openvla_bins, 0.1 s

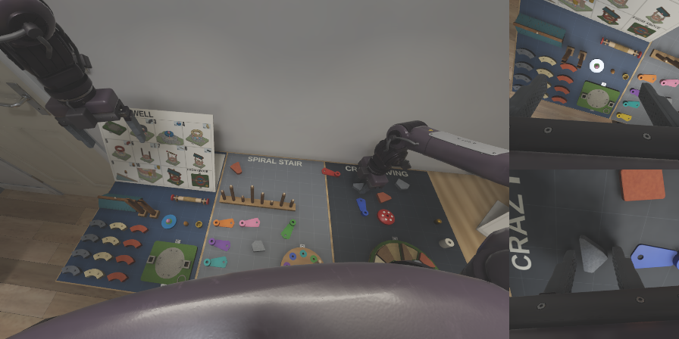R 416 63 778, 0 56 83, 7 83 -55, 42. L -337 -73 478, 0 56 83, 99 -11 8, 110. Base. Head -8 56. Camera 702, 0 -56 -83

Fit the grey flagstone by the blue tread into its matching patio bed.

128 129 128 128 128 128 54 128 128 128 128 128 128 255 128 128 128 128 128
